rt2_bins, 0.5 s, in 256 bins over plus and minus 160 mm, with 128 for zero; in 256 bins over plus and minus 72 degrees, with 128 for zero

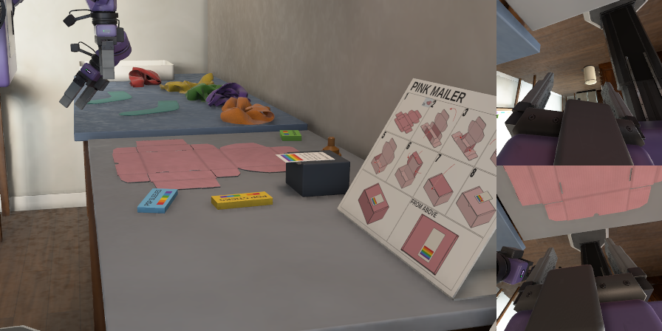R 354 54 230, 0 0 -100, 0 -100 0, 94. L 269 249 125, -60 10 -79, -42 -89 20, 94. Base. Camera 228 -1653 401, 28 93 -24, 96 -29 1

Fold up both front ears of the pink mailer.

0 128 128 128 128 128 128 0 194 124 119 123 89 153 0 128 128 128
